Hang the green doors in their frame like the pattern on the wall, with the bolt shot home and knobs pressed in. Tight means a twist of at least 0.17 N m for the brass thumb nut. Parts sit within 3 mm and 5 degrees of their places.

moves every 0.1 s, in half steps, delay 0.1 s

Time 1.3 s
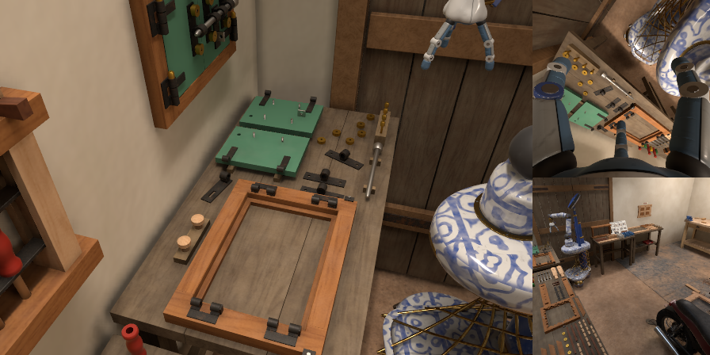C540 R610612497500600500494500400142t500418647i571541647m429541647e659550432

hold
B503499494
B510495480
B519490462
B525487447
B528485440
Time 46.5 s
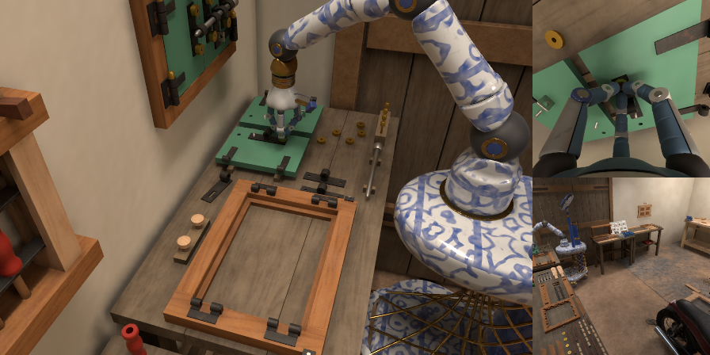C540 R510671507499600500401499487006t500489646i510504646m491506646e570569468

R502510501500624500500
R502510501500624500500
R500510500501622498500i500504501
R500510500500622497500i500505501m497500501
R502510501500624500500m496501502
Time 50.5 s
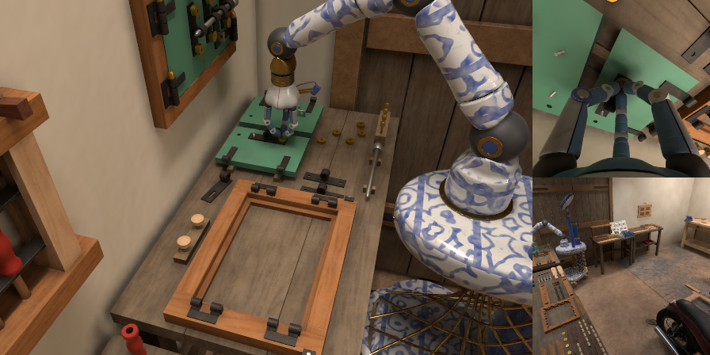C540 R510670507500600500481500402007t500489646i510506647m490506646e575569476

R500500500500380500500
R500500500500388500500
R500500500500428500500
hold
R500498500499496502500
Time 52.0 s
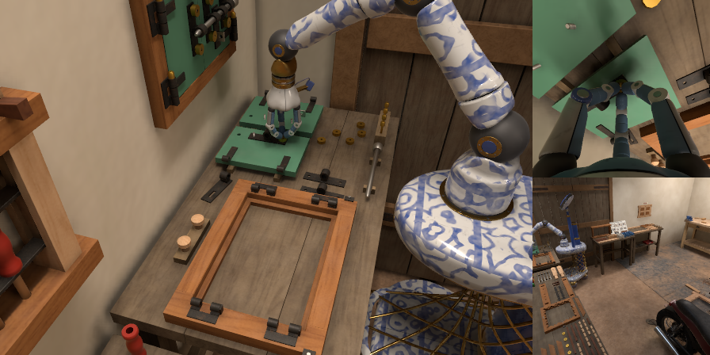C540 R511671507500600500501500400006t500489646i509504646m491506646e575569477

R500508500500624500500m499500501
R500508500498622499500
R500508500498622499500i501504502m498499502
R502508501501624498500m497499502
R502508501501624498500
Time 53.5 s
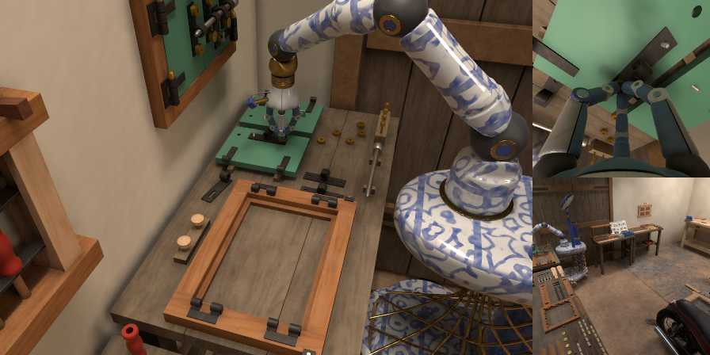C540 R510671507500600500519500598006t500488647i509504646m491507646e562572456

R501510498501624498500i503507502m493497502
R500510500500624500500i503508502m493496502
R500510500500624500500t500502499i503504501
R500508500500622500500i500497499
R500506500500614500500t500503499i499495499m492497503
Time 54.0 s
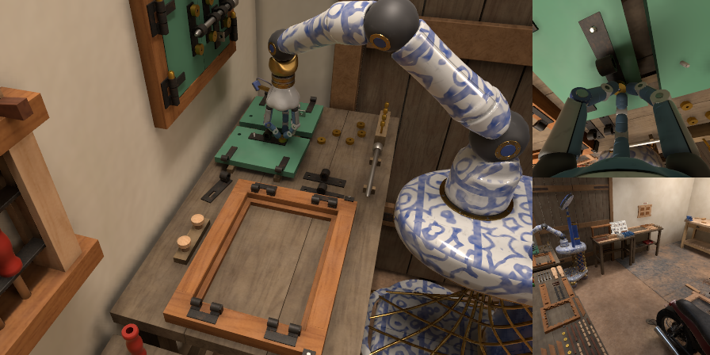C540 R511671507500600500597500525010t500487647i511511648m491506646e557576449

R498500499500574500500t500504499i499496499
R498492499500530500500
hold
R500496500t500500499m499501501
Rt500499500m504502499
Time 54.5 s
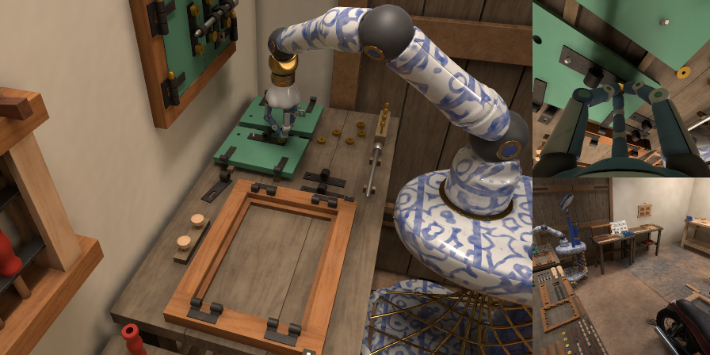C540 R511670507500600500596500471009t500490646i510506647m484503648e555578446

Rt500498501m506502498
R500494500t500496501i502501500m503503498
R503470497500492500500t500491500i507503500m496505499
R507448492500480500500t500487500i512506500m489507500
R514456483500456500500t500486500i512507500m488507500e527470487
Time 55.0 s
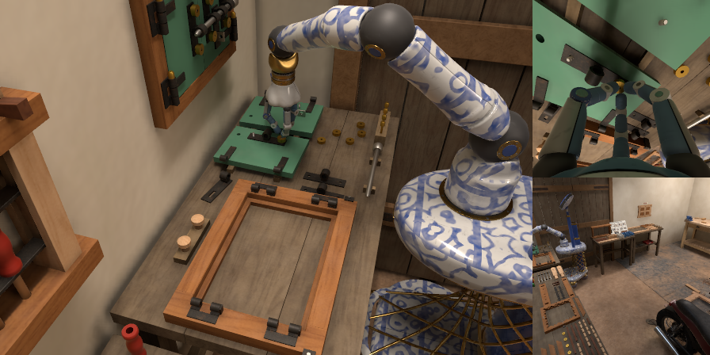C540 R511668507500600500596500473012t500486647i512507647m488507647e556577446

R521478476500436500500t500491500m491505500
R525494471501424498500
R528498471501422498500i502501500
R526500470498422499500
R525500471498422499500
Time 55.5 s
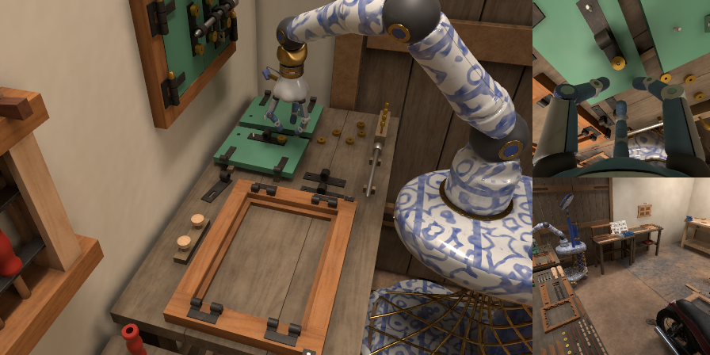C540 R517662500500600501593500536039t500472647i524514647m476514647e567566443

R525500471498422499500
R526498470498422499500
R526498473500422500500
R526500473500422500500
R525500471498422499500
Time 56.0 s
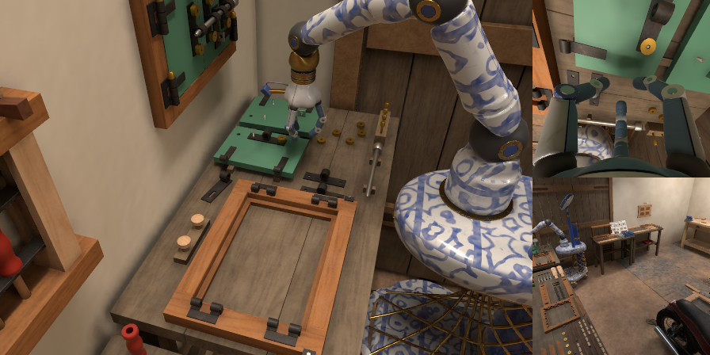C540 R523662493500600501552499585040t500472647i524514647m476514647e575560444

R525500471498422499500
R525500471498422499500
R528500471498422499500
R528500471498422499500
R525498471500422500500
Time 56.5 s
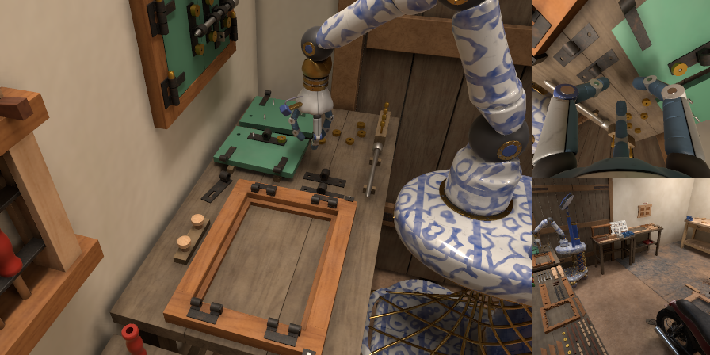C540 R530662485500600500475500597040t500472647i524514647m476514647e587554445

R525498471500422500500
R525500471498424499500
R525502471498424499500
R524508473498426499500
R520528480498442499500
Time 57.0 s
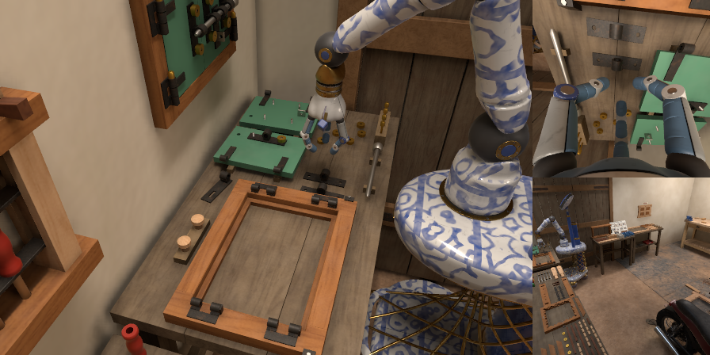C540 R537662477500600500418500557040t500472647i524514647m476514647e595551446

R515548486498462499500
R507548492500482500500
R501534498500494500500
R502518501
hold
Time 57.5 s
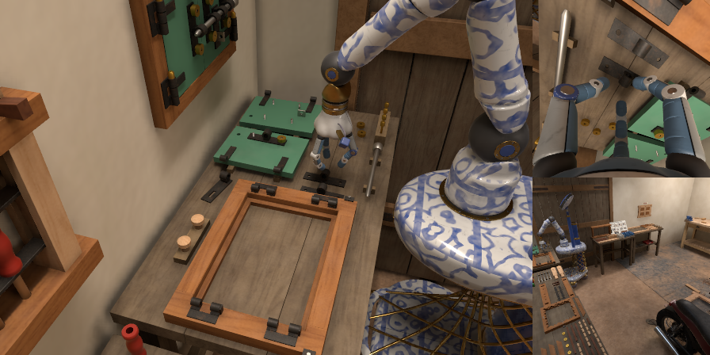C540 R539672474500600500406500535040t500472647i524514647m476514647e590553447

hold
hold
hold
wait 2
R498512499
R498524496
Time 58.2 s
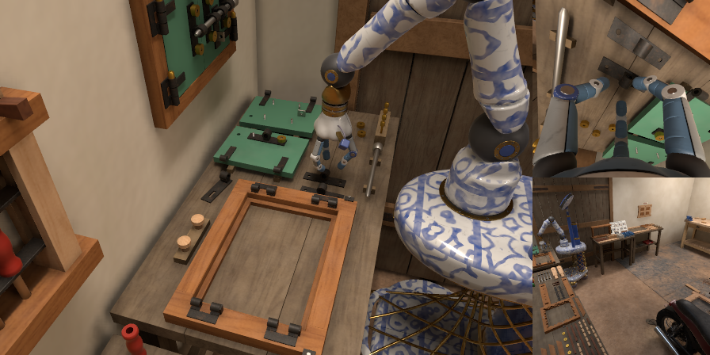C540 R539672474500600500406500535040t500472647i524514647m476514647e590553447

R498530496502500501500
R500528497500500503500
R501524498
R500518500
R500510500
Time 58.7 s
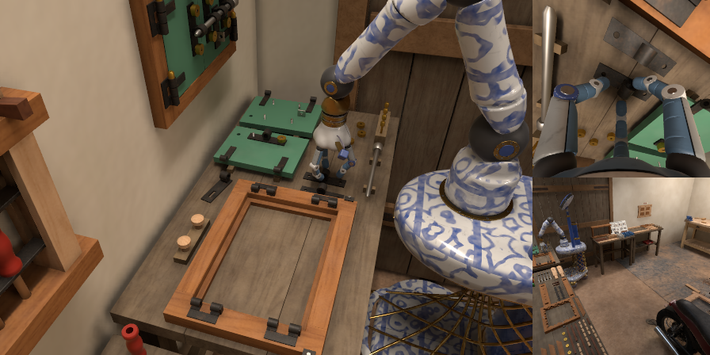C540 R539679474499600500406499535040t500472647i524514647m476514647e585555447

R500504500
hold
hold
Rt500505500i495497500m505497500
hold
Rt500505500
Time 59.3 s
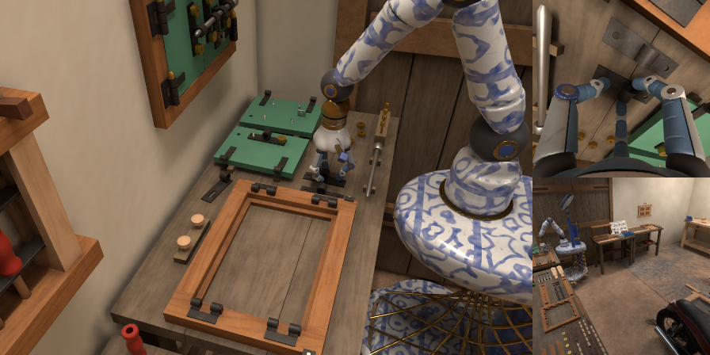C540 R539681474499600500406499535035t500475647i522513647m478513647e584555448

Rt500505500i495497500m505497500
Rt500505500i495497500m505497500
Rt500505500i495497500m505497500
Rt500505500i495497500m505497500
Rt500505500i495497500m505497500
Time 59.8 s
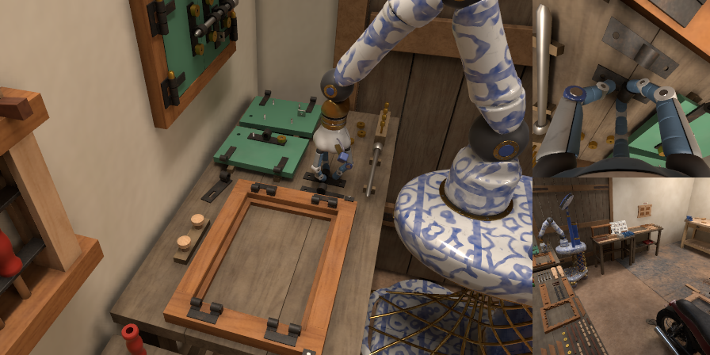C540 R539681474499600500406499535018t500483647i515508647m485508647e584555448

Rt500505500i495497500m505497500
Rt500505500i499500499m501500499
Rt500505500
Rt500505500i500501499
Rt500505500
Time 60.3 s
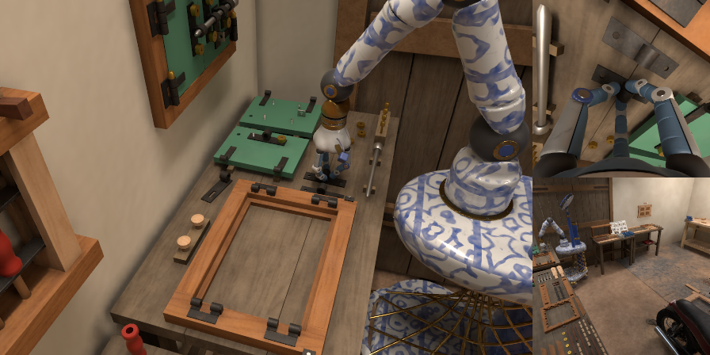C540 R539681474499600500406499535012t500490647i514508647m486508647e584555448

Rt500503498i493496497m506496497
Rt500506496i488492494m512492494
Rt500509494i484490491m516490491
Ri484492491
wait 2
R500470500
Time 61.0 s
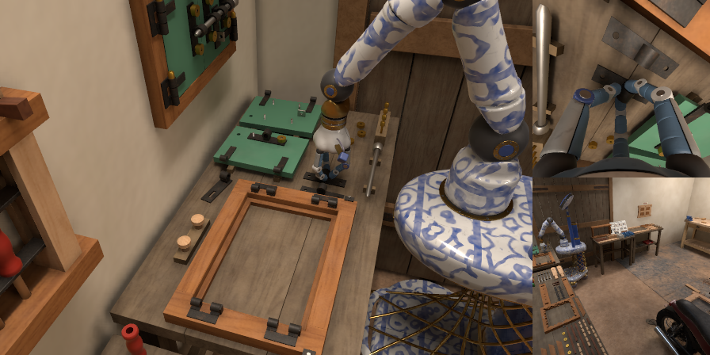C540 R539681474499600500406499535010t500492646i513507647m486507647e584555448

R499438502
R495414509
R487408524
R473428553500498500500
R462458581
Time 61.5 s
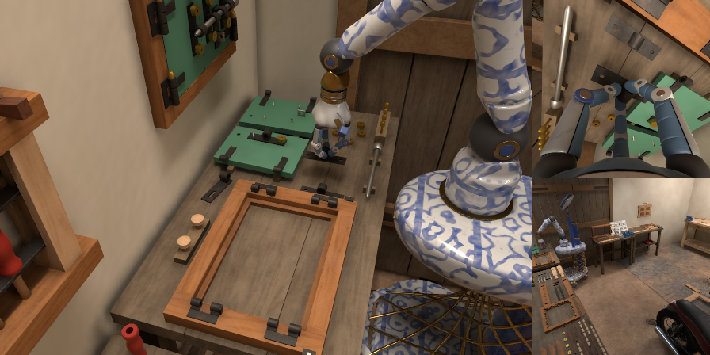C540 R537662477499600500406499535009t500492646i513507647m486507647e595551446

R453486597501498498500e438526523
R450496600501498498500e428534528
R452500598
R452500601502498501500
R452500601502498501500
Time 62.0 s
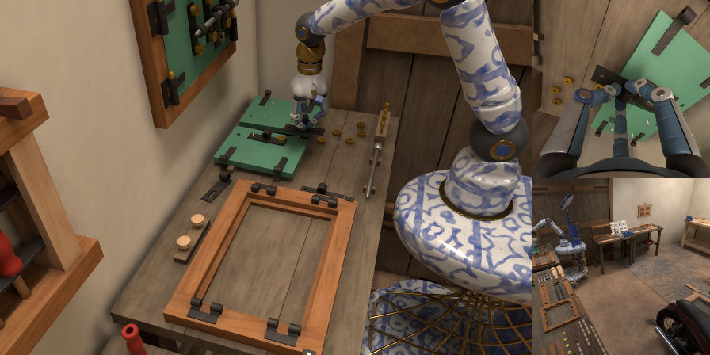C540 R524659505500600500406500533009t500492646i513507647m486507647e578560456

R453500600502498501500
R452502598502498501500
R454504595502498501500
R462518578502498501500
R474534554
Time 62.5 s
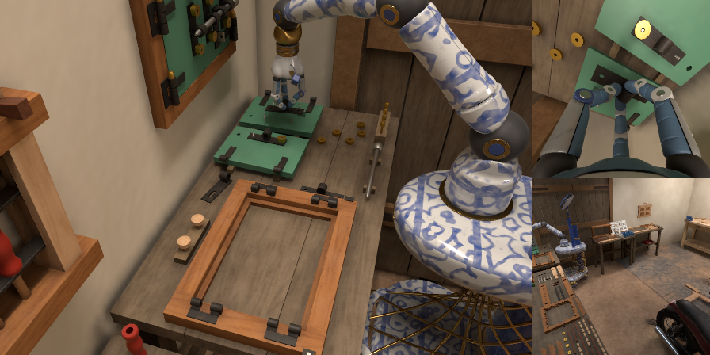C540 R513660529501600500405501531009t500492646i513507647m486507647e567572470

R486536528
R494528510
R499516502
hold
hold
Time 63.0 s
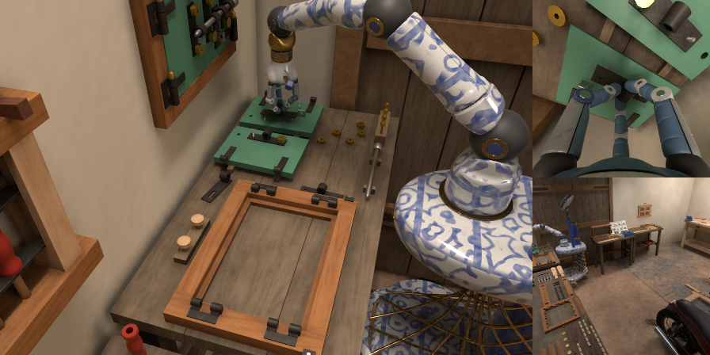C540 R510667534500600500405500531009t500492646i513507647m486507647e562581476

hold
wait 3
R498502496500498506500
R498506493502498510500
R500510494503500508500
R500512497502500504500
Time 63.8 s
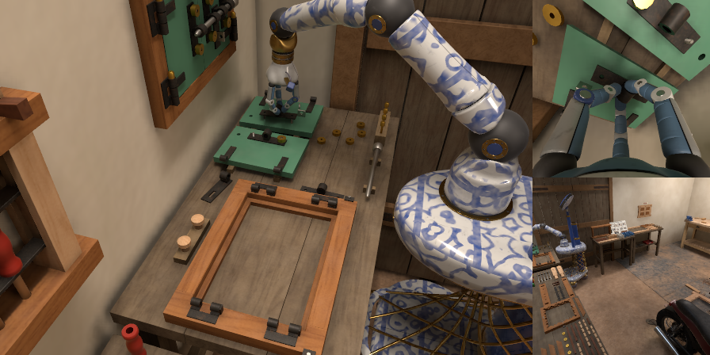C540 R510668534496600501405496530009t500492646i513507647m486507647e563579475

R501514498
R501512498
R500512500
R500512500
hold
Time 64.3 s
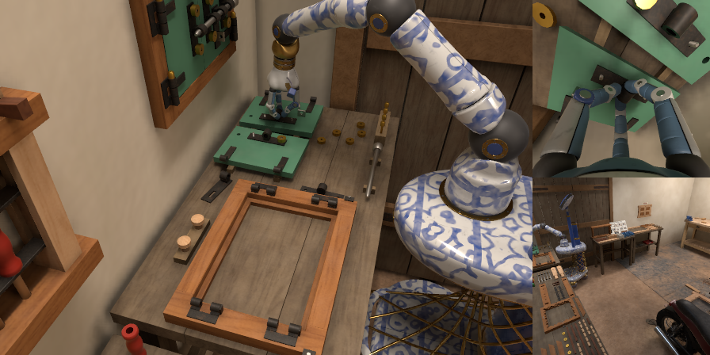C540 R510672533495600502405494530009t500492646i513507647m486507647e563579475

hold
hold
R500500500t500504498i492496496m508496496
Rt500501500i499500500m501500500
Rt500499500i501500500m499500500
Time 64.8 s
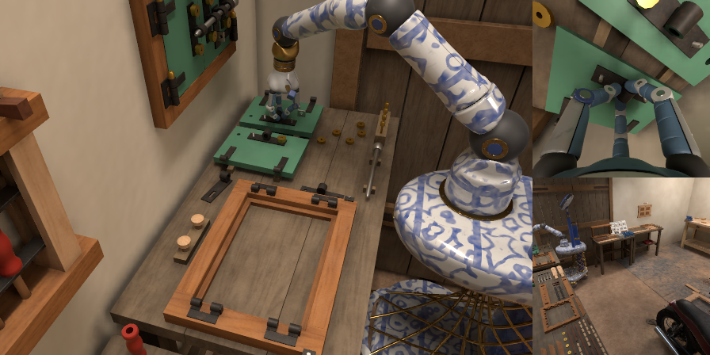C540 R510673533495600502405494530010t500492646i514507647m486507647e563579475

Rt500498500i502501500m498501500
Rt500498500i503501500m498501500
Rt500497500i503501500m497501500
Rt500489500i507504500m493504500
Rt500488500i505504500
Rm497503499
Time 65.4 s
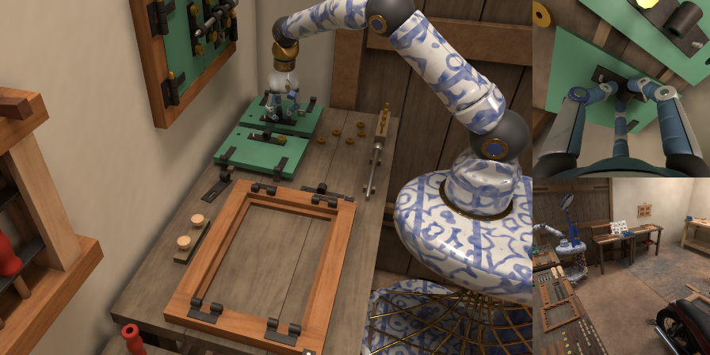C540 R510672533495600502405494530027t500481646i520510647m480510647e563579475

hold
Ri500500499
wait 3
R503472500500498500500
R511446499500494500500
R543446493500480497500
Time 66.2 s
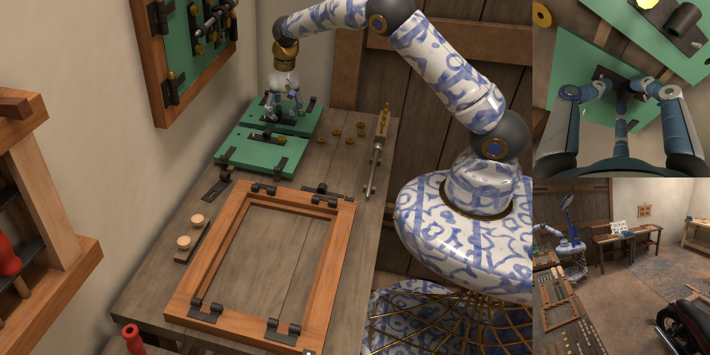C540 R510671533495600502405494529031t500477646i520511646m480512646e564578475

R576462489500464494500
R596478488500454494500
R602492486501450496500
R605498483498448496500
R604502484497450495500e553462485
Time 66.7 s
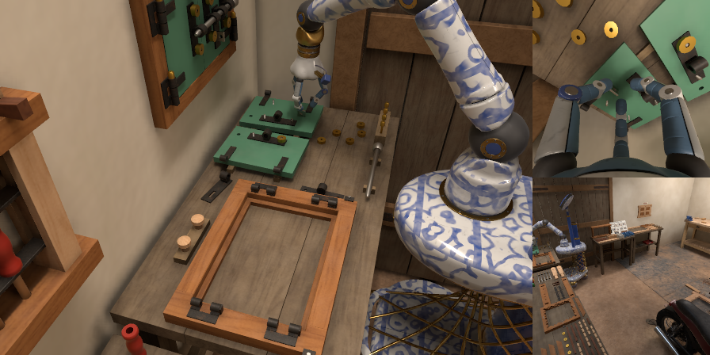C540 R532662530497600501400497493031t500477646i521511646m480512646e581563471

R594520486500456494500
R577542487500462494500
R548558494498476496500
R517562499
R503550500
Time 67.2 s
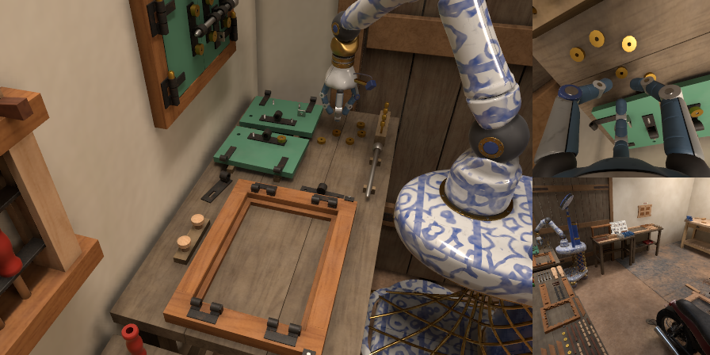C540 R551669527500600500407500462031t500477646i521511646m480512646e586560471

R501532498
R500516500
hold
hold
hold
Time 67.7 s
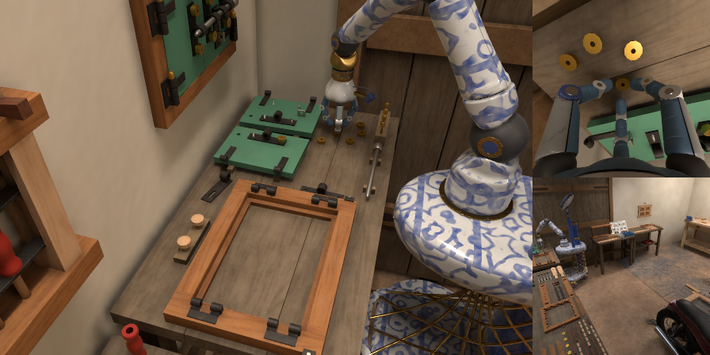C540 R551677527500600500407500462031t500477646i521511646m480512646e583563474

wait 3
R500512497
R500526497
R498528499
R498522499
hold
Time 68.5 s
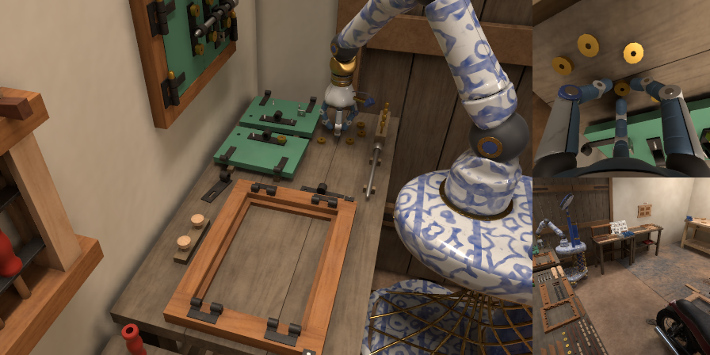C540 R551682527500600500407500462031t500477646i521511646m480512646e581565476

hold
R500500500
hold
Rt500502500i498499500m501499500
Rt500505500i496498500m503498500
hold
Rt500505500i496498500m503498500
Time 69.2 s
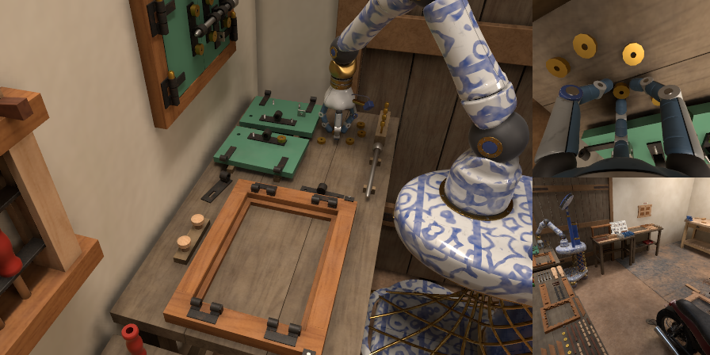C540 R551683526500600500407500462028t500479646i519511646m480511646e581565476

Rt500505500i496498500m504498500
Rt500499500i499499500
Rt500502499i498499499m502499499
Rt500506497i493496496m506497497
Rt500510496i488494494m510494495
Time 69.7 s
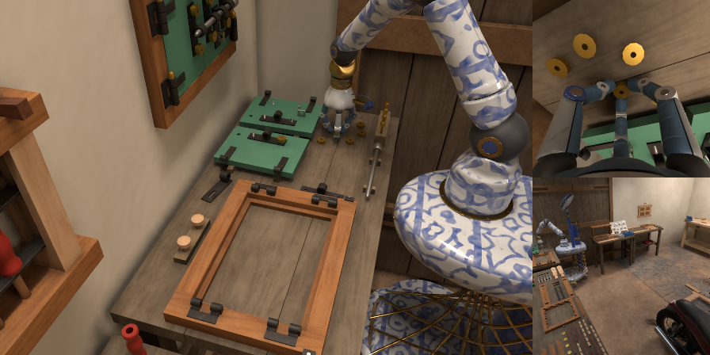C540 R551683526500600500407500462021t500482647i517509647m483509646e581565476

Rt500510495i488493493m511494494
Rt500509496i488493494
Rm511494494
hold
hold
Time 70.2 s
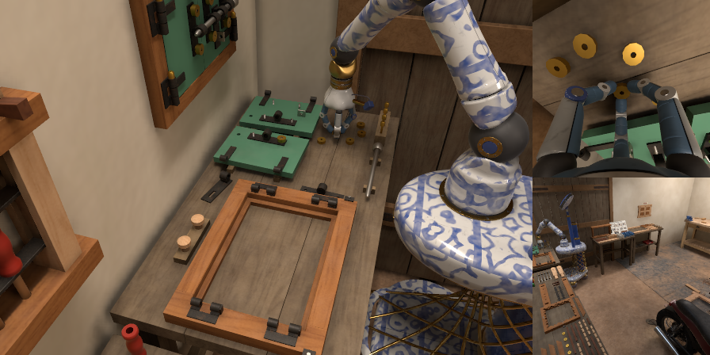C540 R551683526500600500407500462019t500484646i515509646m484509646e581565476

R500472500
R497442500
R489420501502504501500
R470418504500508500500
R438444507498514499500
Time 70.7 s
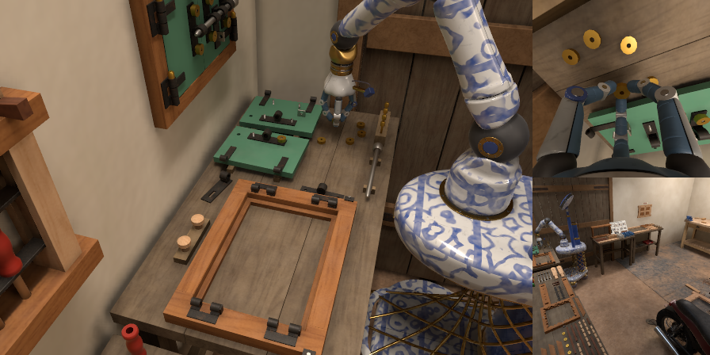C540 R549671527500600501407500464019t500484646i516509646m484509646e585561472

R410478512498520499500
R396498513500524500500
R399502513500524500500
R413506512500522500500
R430512508502518501500
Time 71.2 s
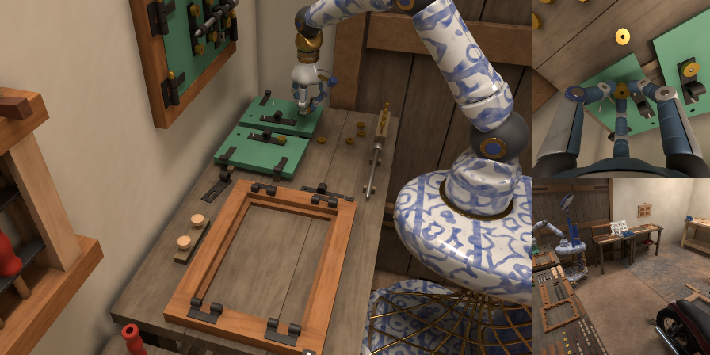C540 R526666530501600499402501482019t500484646i516509646m484509646e574568473

R459518504502510501500
R483520501
R496514502
hold
Ri489492494m510494495
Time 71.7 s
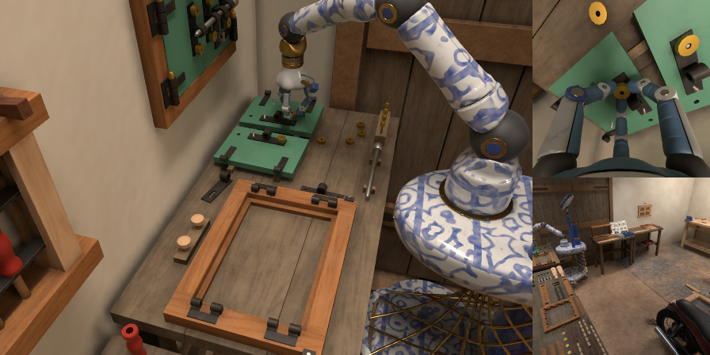C540 R518670531501600500401501489019t500484646i516509646m484509646e567575475

hold
hold
hold
hold
R500506500498502499500
R500512500
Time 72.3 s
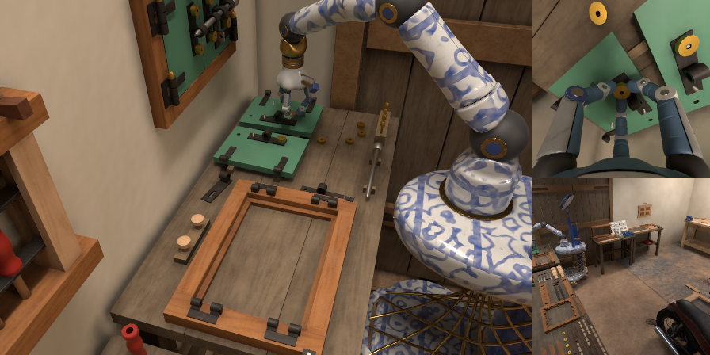C540 R518670531501600500401501489019t500484646i516509646m484509646e568575475

R502514501
R502512501
R500512500
R500510500
R500506500
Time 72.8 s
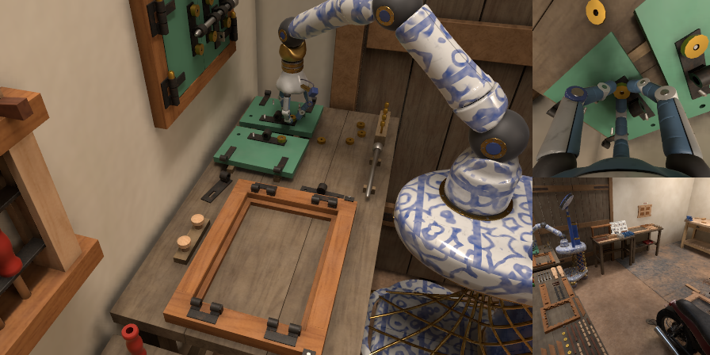C540 R518673531501600499401501489019t500484646i516509646m484509646e566576476

R500502500
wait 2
R500502500498540499500
R500502500498582499500e480510483
R500502500500598500500
R501502498501594498500i488495494
